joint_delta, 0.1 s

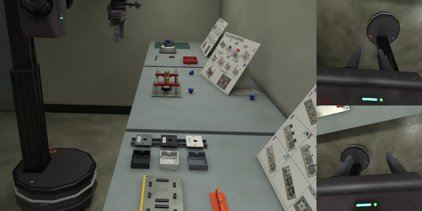R joints 146 45 -145 94 -79 35 129, 493 -349 1156, 0 0 -100, -10 -100 0, 79. L joints 149 44 -136 120 -79 46 -30, 363 235 1139, -24 -1 -97, 0 -100 1, 39. Torso joints 784. Base. Camera 704 -1797 1390, -2 93 -36, 100 3 2

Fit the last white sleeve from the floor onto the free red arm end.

R497498499495501501498500 L497496500496501501500500 B463520500
